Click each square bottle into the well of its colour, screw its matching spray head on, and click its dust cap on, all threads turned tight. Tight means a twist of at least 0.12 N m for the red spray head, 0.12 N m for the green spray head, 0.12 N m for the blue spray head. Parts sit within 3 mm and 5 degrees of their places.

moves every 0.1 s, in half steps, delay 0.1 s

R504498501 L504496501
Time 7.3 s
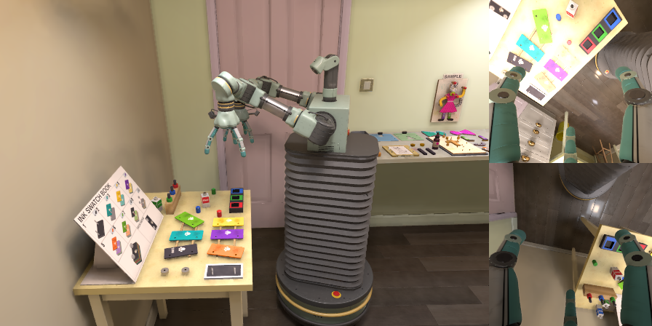C523 R494633645500600500470500405142t500418647i571541647m429541647e528581706 L484609540500600500530500595142t500582647i571459647m429459647e502567605

B500500502
B500499507
B500497513
B501495520
L503496503 B501493527
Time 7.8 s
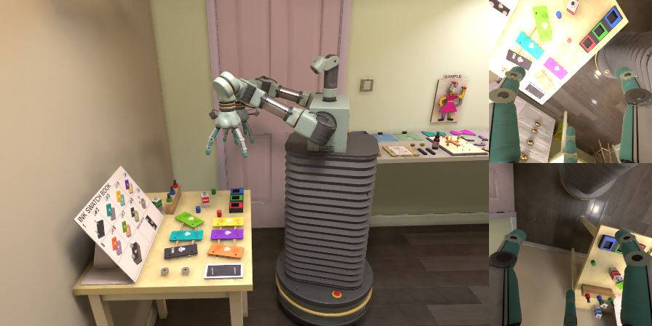C523 R494634643500600500472500404142t500418647i571541647m429541647e526581705 L487609537500600500528500596142t500582647i571459647m429459647e503567603

B501492534
B501491540
B501490547
B501488552
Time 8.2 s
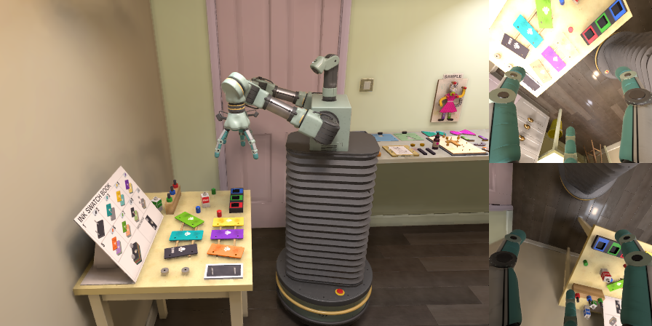C523 R494634635500600500482500402142t500418647i571541647m429541647e518582699 L497609529500600500517500598142t500582647i571459647m429459647e508567595

B502487558
B502486562
B502485567
L501498502 B502484571
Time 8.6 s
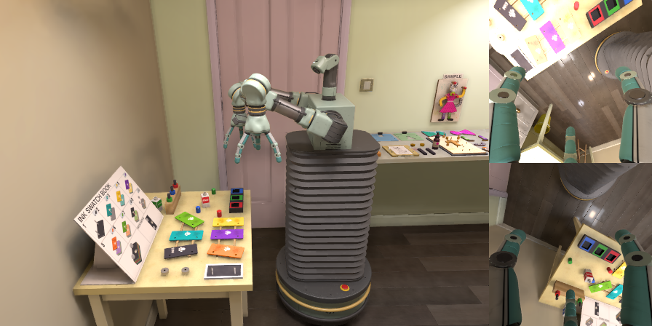C523 R495634620500600500500500400142t500418647i571541647m429541647e508582687 L517609517500600500500500600142t500582647i571459647m429459647e516567584

B503483576
B503483579
B503482582
B503481583
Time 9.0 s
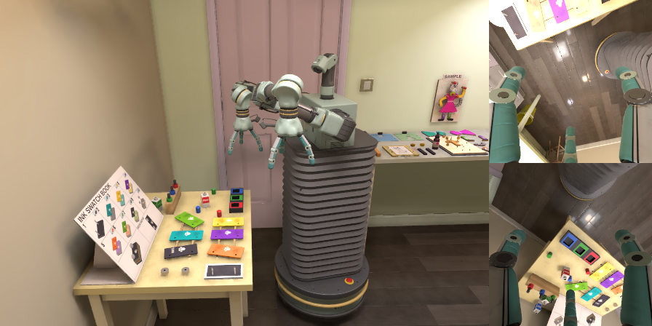C523 R500634603500600500522500402142t500418647i571541647m429541647e497581671 L544609507500600500478500597142t500582647i571459647m429459647e529567571

B503481585
B503481587
B503481588
B503480587
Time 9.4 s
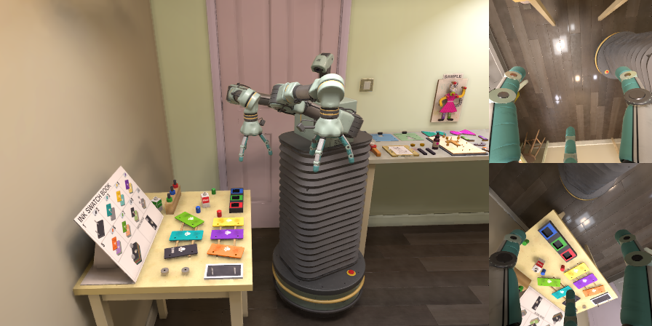C523 R510633585500600500546500411142t500418647i571541647m429541647e491581650 L577609504500600500454500589142t500582647i571459647m429459647e546567562

B503481586
B503481586
B503481585
B503481582
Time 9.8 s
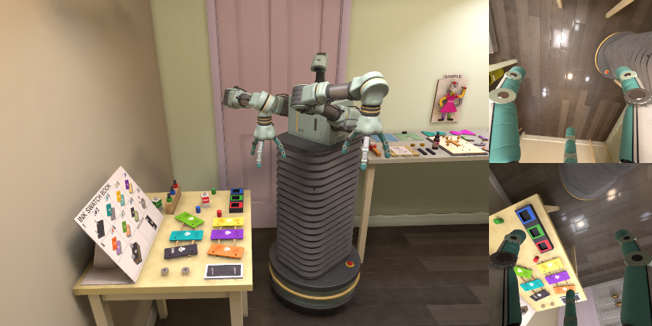C523 R525634571500600500567500426142t500418647i571541647m429541647e489581628 L610609509500600500433500574142t500582647i571459647m429459647e565567557

B503482579
B502483576
B502484573
B502485569
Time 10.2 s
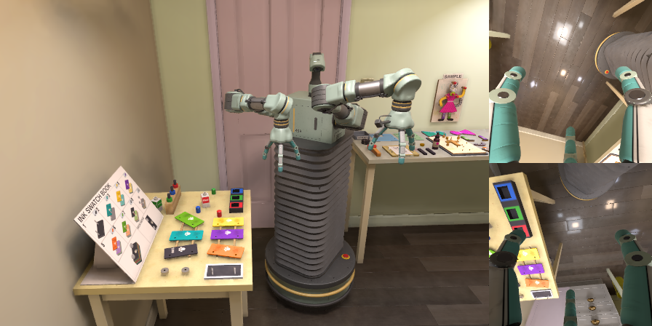C523 R541634561500600500582500443142t500418647i571541647m429541647e493581609 L638609520500600500418500557142t500582647i571459647m429459647e583567557

B502486564
B502487559
B502488553
B501489548
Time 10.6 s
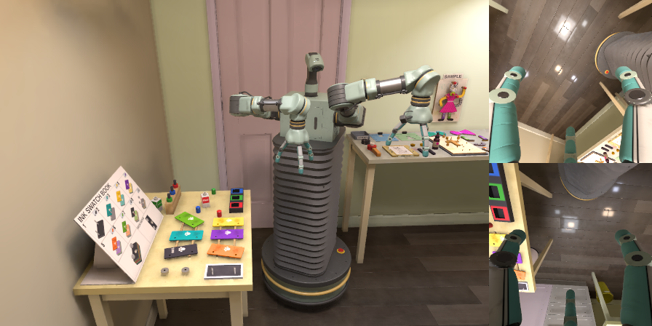C523 R555633556500600500591500459142t500418647i571541647m429541647e499581595 L658609534500600500409500541142t500582647i571459647m429459647e597567560

B501490542
B501492536
B501494529
B500495522
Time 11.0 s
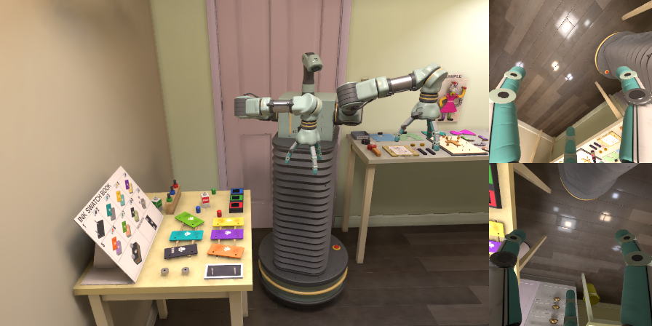C523 R564633554500600500595500470142t500418647i571541647m429541647e503581587 L669609544500600500405500530142t500582647i571459647m429459647e605567562

B500496515
B500498509
hold
hold
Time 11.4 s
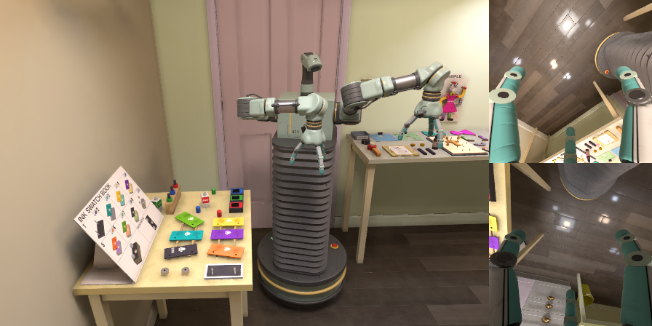C523 R567633554500600500597500474142t500418647i571541647m429541647e505581585 L673609548500600500403500526142t500582647i571459647m429459647e607567564

hold
R475496508500506502500t500507500i494496500m506496500
R447496515497512503500t500512500i490494500m510494500
R410500522496518507500t500511500i490494500m510494500
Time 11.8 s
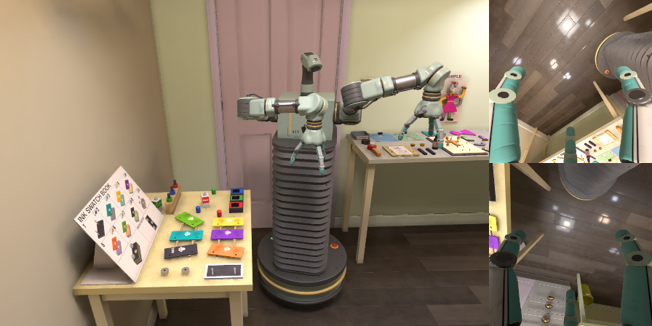C523 R566633554499600500596501472139t500422647i567539647m433539647e502581586 L673609548500600500403500526142t500582647i571459647m429459647e607567564

R386508526494522507500t500509499i491495499m509495499
R373514529494524507500t500506500i491495500m509495500
R368518530494524507500t500505500i490495500m510495500
R367520528496524509500t500506500i490494500m510494500
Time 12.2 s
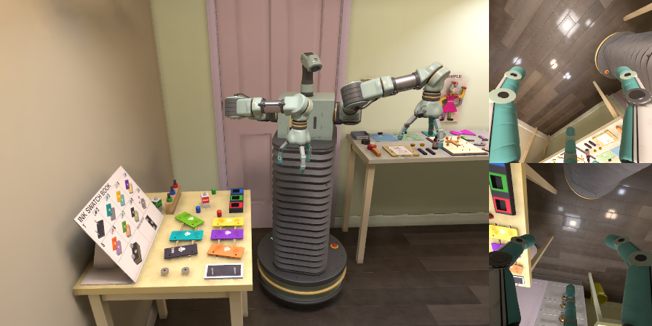C523 R547635558496600497592503460113t500434647i555532647m445532647e484582593 L672609548500600500403500526142t500582647i571459647m429459647e607567564

R367520528496524509500t500507500i490494500m510494500
R367520526494526509500t500508500i490494500m510494500
R368520524494526509500t500508500i490494500m510494500
R366522521492524508500t500508500i490494500m510494500
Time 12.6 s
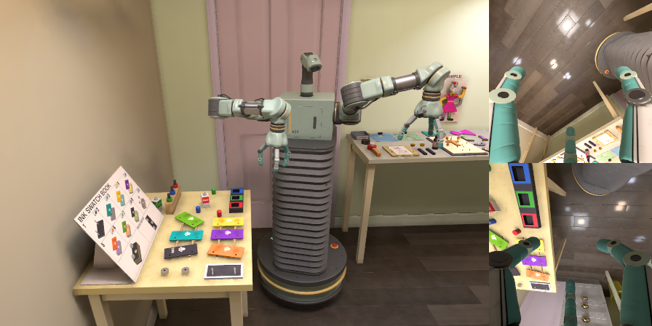C523 R524639562490599495585506447089t500442647i543525647m457525647e467584604 L673609548500600500403500526142t500582647i571459647m429459647e607567563

R366522521492524508500t500508500i490494500m510494500
R367522520492524506500t500508500i495497500m505497500
R367522520492524506500t500511500i495497500m505497500
R367522518492524506500t500512500i496498500m504498500
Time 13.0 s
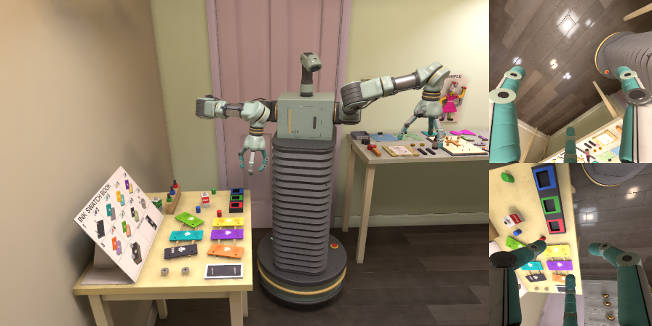C523 R500643566485599492576506435068t500452647i534519647m466519647e454587617 L672609548500600500403500526142t500582647i571459647m429459647e607567563

R367524518492524508500t500505500i498499500m502499500
R368524516492524508500t500508498i487493496m513493496
R368522514490524508500t500504500i499500500m501500500
R369522512490524508500t500508498i491495497m509495497
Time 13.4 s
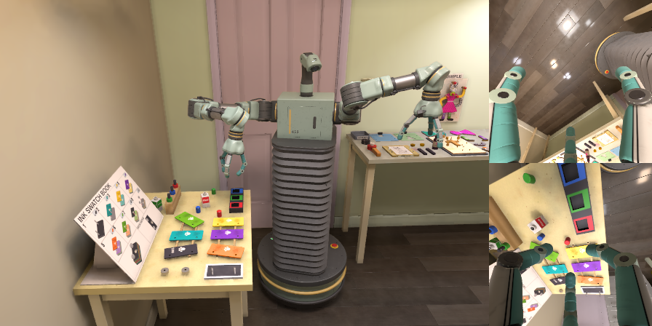C523 R477648568480597489566505425049t500463646i526515645m474515645e444592631 L672609548500600500403500526142t500582647i571459647m429459647e607567563

R369522512490524508500t500501501i505503502m495503502
R368524509490524506500i504502501m496502501
R368522509488524505500
R368522507488524505500
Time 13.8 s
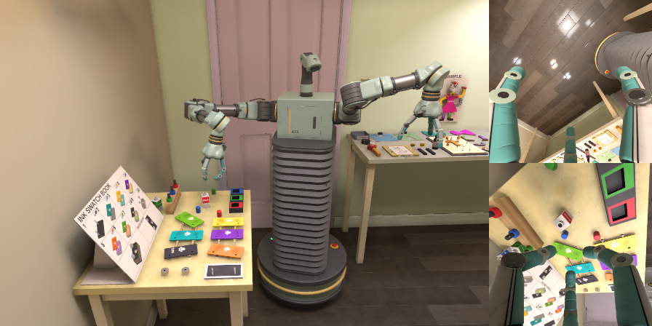C523 R454652570475596487554503416051t500465647i528517646m472517646e439597643 L672609548500600500403500526142t500582647i571459647m429459647e607567563

R368522507488524507500e486522540
R369522505488524507500e490518532
R369522504488522507500
R370522502486522505500
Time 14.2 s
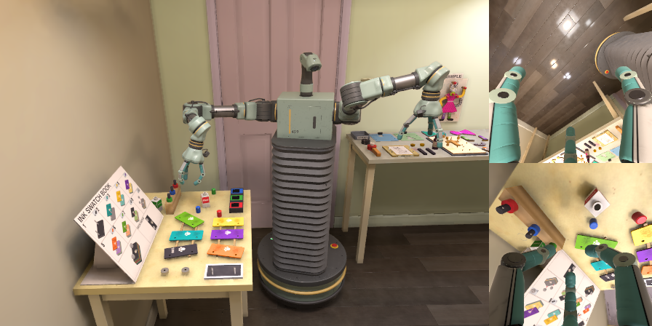C523 R430656570470594484541498409053t500465647i530517647m470517647e437600650 L672609548500600500403500526142t500582647i571459647m429459647e607567563

R370522502486522505500
R370520502486524505500
R368520501486524507500
R368520499486522507500
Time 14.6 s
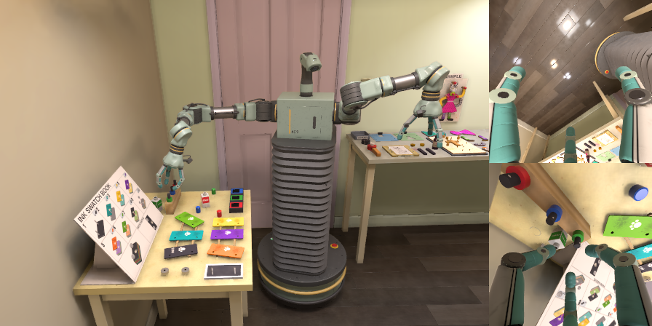C523 R407661571466592482528492404053t500465647i530517647m470517647e436604651 L672609548500600500403500526142t500582647i571459647m429459647e607567563

R369520495486522507500
R371520494486522505500
R374518492484522504500
R390514494486518505500
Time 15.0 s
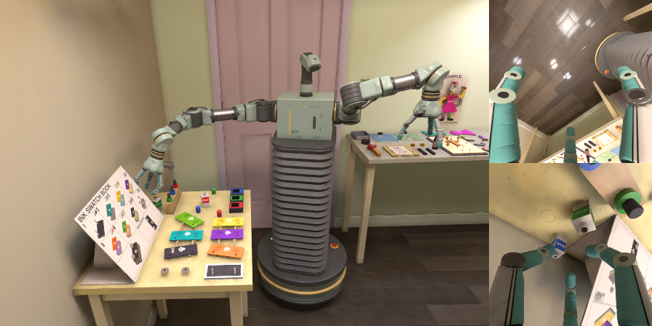C523 R384665570461590480516485402053t500465647i530517647m470517647e438608644 L672609548500600500403500526142t500582647i571459647m429459647e607567563

R415510495488514505500
R451504498493510504500
hold
R498496500
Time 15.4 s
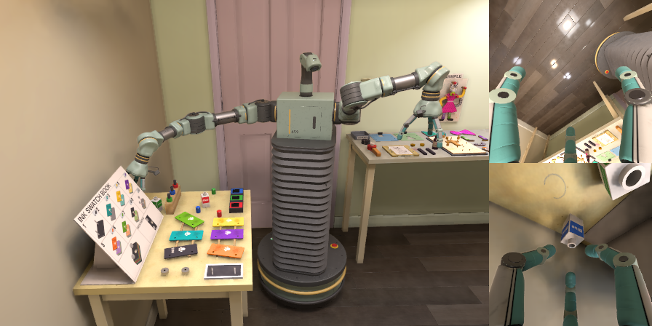C523 R369667569457588478508479402053t500465647i530517647m470517647e441611636 L672609548500600500403500526142t500582647i571459647m429459647e607567563

hold
R504496501
hold
R506498501
R512504503500498500500
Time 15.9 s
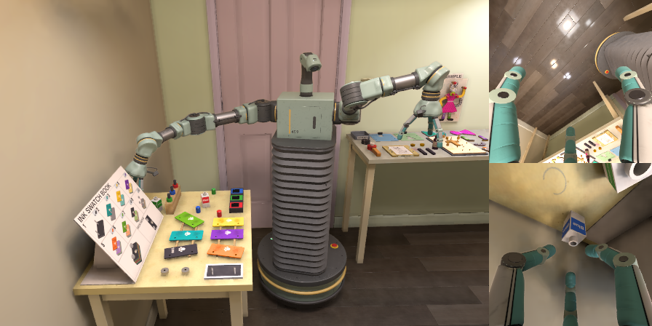C523 R369667569457587478508479403053t500465647i530517647m470517647e441611635 L672609548500600500403500526142t500582647i571459647m429459647e607567563

R520516503
R517536504
R512554503
R505562503
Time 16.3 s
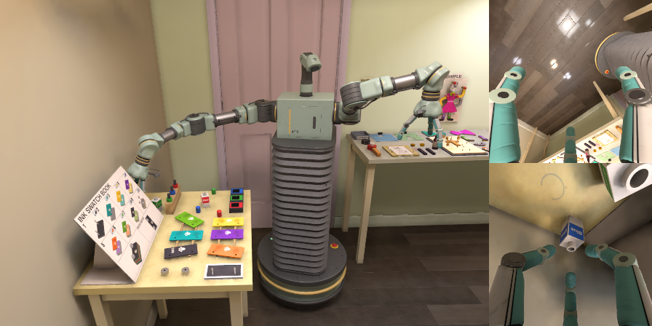C523 R371672569457587478508479403053t500465647i530517647m470517647e440614637 L672609548500600500403500526142t500582647i571459647m429459647e607567563

R504556501
R506540501
R506524501
R505510503
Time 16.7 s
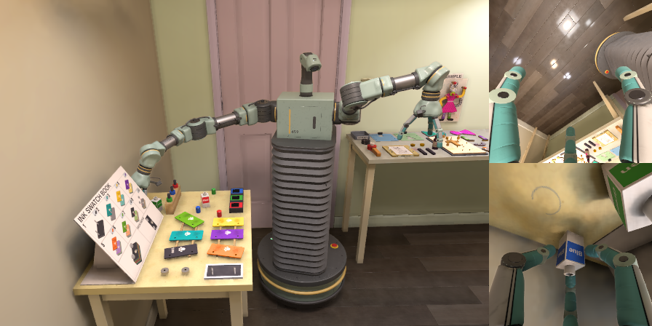C523 R371681569457588478508479403053t500465647i530517647m470517647e442618636 L672609548500600500403500526142t500582647i571459647m429459647e607567563

hold
hold
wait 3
R505492503
R507490504
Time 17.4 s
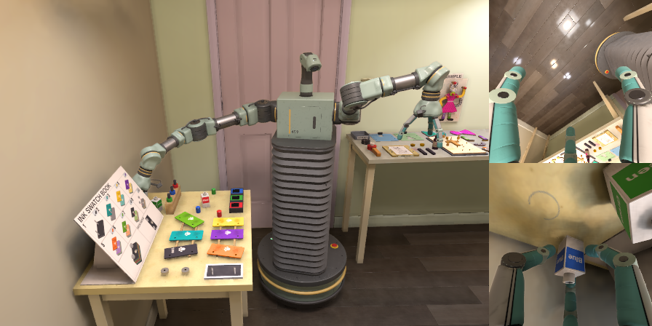C523 R371683569457587478508479403053t500465647i530517647m470517647e442619635 L672609548500600500403500526142t500582647i571459647m429459647e607567563

hold
hold
hold
R503498503t500504500i497498500m503498500
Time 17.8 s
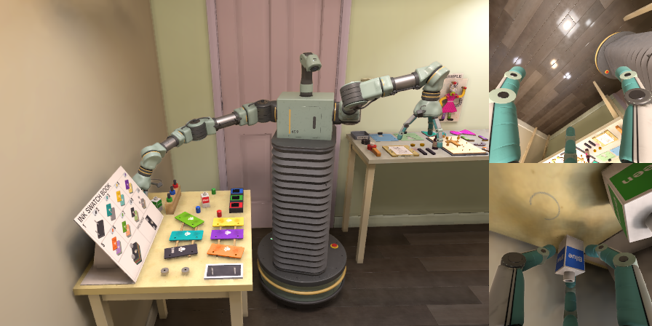C523 R371682569457587478508479403053t500465647i530517647m470517647e441618636 L672609548500600500403500526142t500582647i571459647m429459647e607567563

R501498502t500505500i496498500m504498500
R501500502t500505500i496498500m504498500
Rt500505500i496498500m504498500
Rt500505500i496498500m504498500
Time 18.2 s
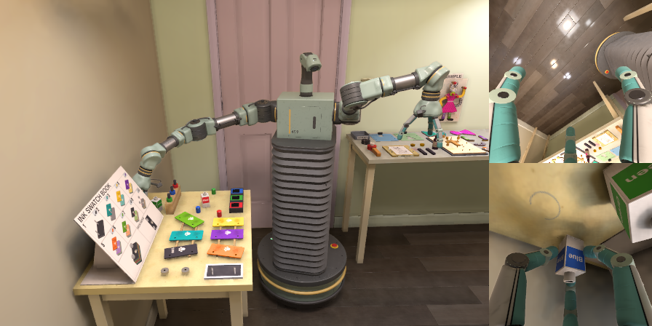C523 R371682569457587477508479403044t500471647i526515647m473515647e442619636 L672609548500600500403500526142t500582647i571459647m429459647e607567563

Rt500505500i501500500m500500499
Rt500505500i501501500m500501500
R503492503502498500500t500501500i499499500m502500500
R506472501511482499500t500505498i489494497m510494497
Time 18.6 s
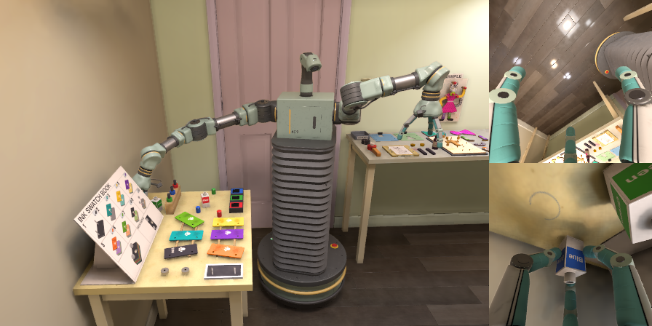C523 R371682569457588478509479403041t500476647i527515647m473516647e442619636 L672609548500600500403500526142t500582647i571459647m429459647e607567563

R510446502521464497500t500511495i482490493m517490493
R529418507532444496500t500515493i478488490m521488490
R554404516537432493500i481490490
R580404525537426491500m518491492
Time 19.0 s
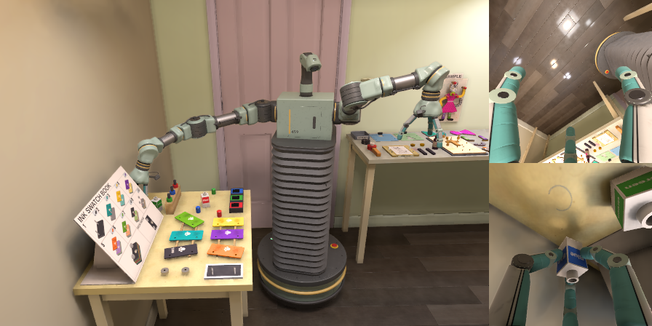C523 R375672569465592481535494406032t500478645i523512646m478512645e441611635 L672609548500600500403500526142t500582647i571459647m429459647e607567563

R597416531538422489500e484434545
R611432535534420488500
R619444535533418486500
R623454536529418485500
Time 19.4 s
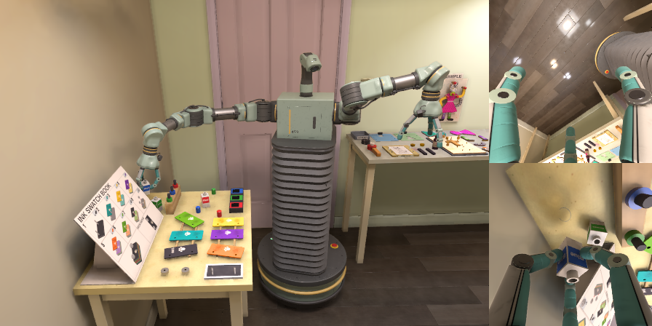C523 R392659575479597487574507433032t500478645i522512646m478512645e438601645 L672609548500600500403500526142t500582647i571459647m429459647e607568564

R625462534527416482500
R627472537523416481500
R629478537520416478500
R629484537516416477500
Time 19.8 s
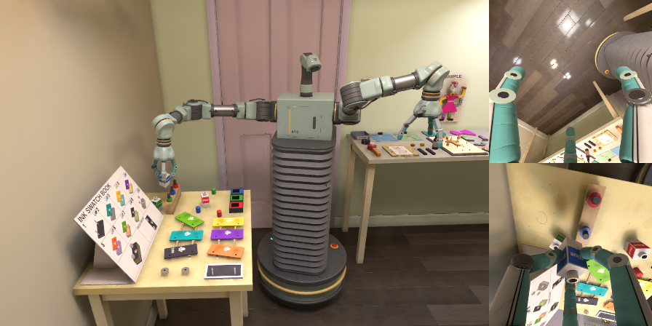C523 R414654580493600495597505477032t500478645i522512646m478512645e436597652 L672609548500600500403500526142t500582647i571459647m429459647e607568563

R629488537514416477500
R629496537510416476500
R629500535507416473500
R629508537505416472500
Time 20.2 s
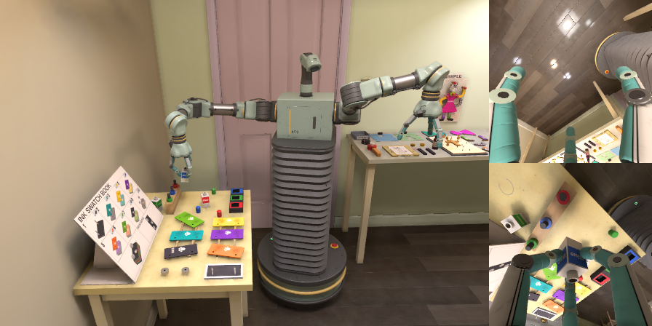C523 R436654587508600502596492527032t500478645i522512646m478512645e436597656 L672609548500600500403500526142t500582647i571459647m429459647e607568563

R627514537502416469500
R627522537498418468500
R625530534494418467500
R622538533492420467500i482489490m517492492e500514492
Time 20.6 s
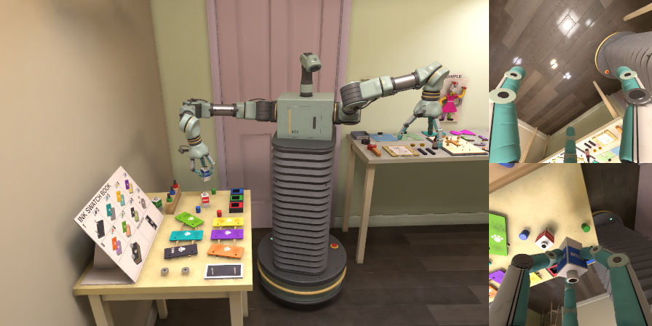C523 R458657593523597509569477569032t500478645i522512646m478512645e435599657 L672609548500600500403500526142t500582647i571459647m429459647e607568564

R618546532489420464500
R611556533485422463500
R604564531483424463500
R587562524482434466500
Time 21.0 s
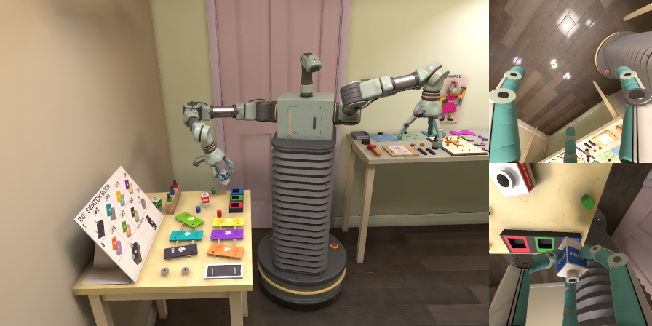C523 R478667598537592516524474594032t500478645i523511646m478512645e435603655 L672609548500600500403500526142t500582647i571459647m429459647e607568564

R565554519485448471500
R538534512490468481500
hold
hold
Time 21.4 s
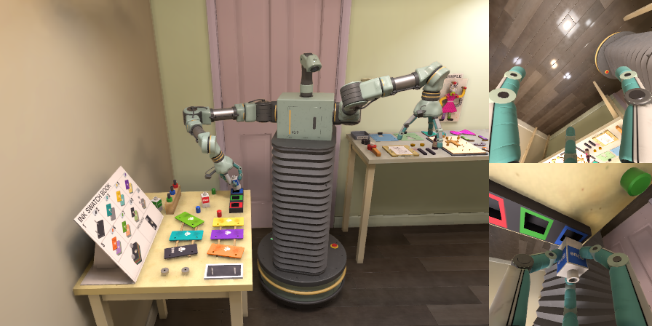C523 R486674600544587520497479598032t500478645i523511646m478512645e436607653 L672609548500600500403500526142t500582647i571459647m429459647e607568564

Ri481491491m516492493
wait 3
R500498500
hold
hold
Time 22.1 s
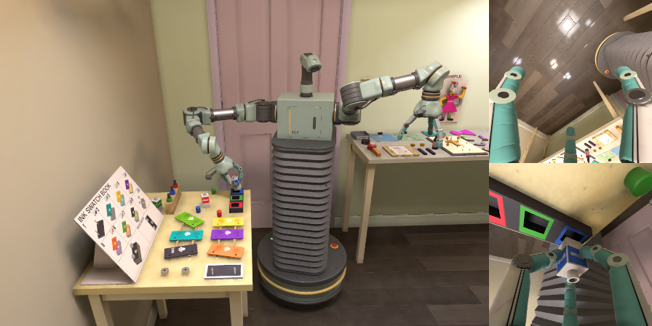C523 R486674600544587520497479598032t500478645i523511646m478512645e436607653 L672609548500600500403500526142t500582647i571459647m429459647e607568564

R500498502
Ri480491490m516491493
R501498502
hold
R504496501500498508500t500517492i476489487m522489490
R506496501499498520500i475488486m523489489
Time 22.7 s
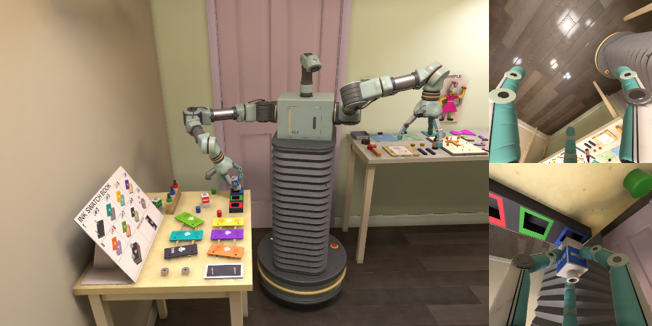C523 R486675600544587520497479598032t500478645i523512646m478512645e436607653 L672609548500600500403500526142t500582647i571459647m429459647e607568564

R508494500498496532500t500518491m523488488
R510494501498496541500i474487485
R508496500497496534500
R506502501498498522500
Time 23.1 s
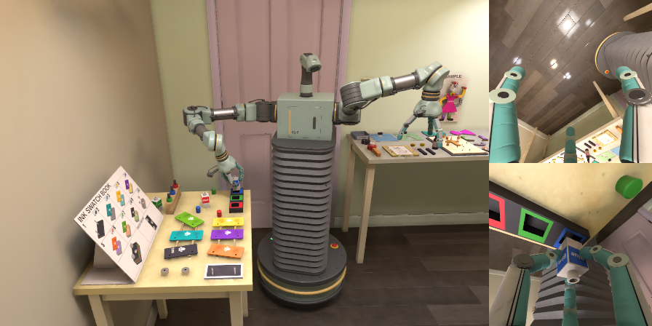C523 R487674600527594520499479598031t500479645i522512646m478512645e437604648 L672609548500600500403500526142t500582647i571459647m429459647e607568564

R503512503
R501520502
R501524502
R501526502t500517492m524489488
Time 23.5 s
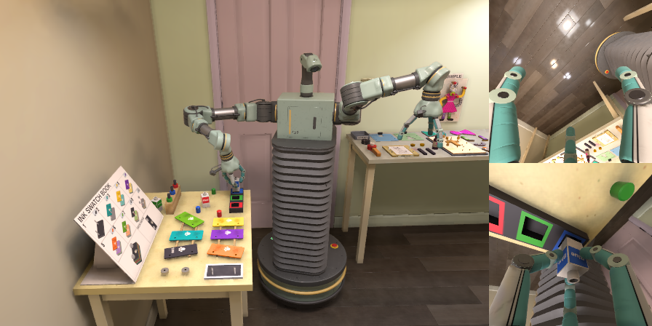C523 R487677600520596520500480598031t500479645i522512646m478512645e437605646 L672609548500600500403500526142t500582647i571459647m429459647e607568564

R501530504
R501538504
R499534504m523491489
R499530506
